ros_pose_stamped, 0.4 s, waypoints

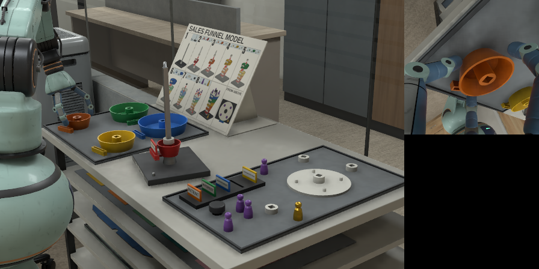R 284 512 809, 13 -32 -94, 36 -87 34, 78, tips 0 -23 146, 51 30 147, -51 29 147. Base. Camera -327 -1188 1389, 51 79 -34, 83 -55 -3
pose: {position: {x: 0.2841, y: 0.5117, z: 0.8095}, orientation: {x: 0.965, y: 0.194, z: 0.033, w: 0.172}}
gripper: {position: 0.0783}
thumb: {thumb_x: 0.0000, thumb_y: -0.0229, thumb_z: 0.1464}
index: {index_x: 0.0514, index_y: 0.0298, index_z: 0.1470}
middle: {middle_x: -0.0512, middle_y: 0.0294, middle_z: 0.1470}
base: {forward: 0.0000, left: 0.0000, turn_left: 0.000}

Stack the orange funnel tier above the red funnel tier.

pose: {position: {x: 0.2840, y: 0.5117, z: 0.8095}, orientation: {x: 0.965, y: 0.194, z: 0.033, w: 0.172}}
gripper: {position: 0.0549}
thumb: {thumb_x: 0.0000, thumb_y: -0.0214, thumb_z: 0.1464}
index: {index_x: 0.0400, index_y: 0.0232, index_z: 0.1466}
middle: {middle_x: -0.0402, middle_y: 0.0237, middle_z: 0.1465}
base: {forward: 0.0000, left: 0.0001, turn_left: 0.000}
